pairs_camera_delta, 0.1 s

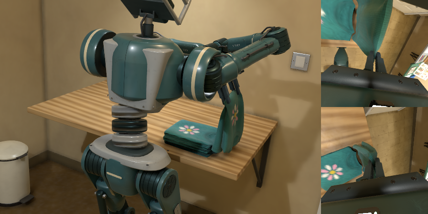R 328 -64 1627, 34 94 11, 80 -22 -56, 8. L 265 -25 1519, 34 93 12, 81 -22 -55, 7. Base. Camera 1544, 7 -93 -35

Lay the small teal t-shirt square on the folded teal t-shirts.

R: position x=-15 y=-1 z=+8 rotation rx=+0.1 ry=+0.0 rz=+0.0 grip=-1 | L: position x=-16 y=-1 z=+9 rotation rx=+0.0 ry=+0.0 rz=+0.0 grip=-1 | base forward=+0 left=+0 turn_left=+0.0
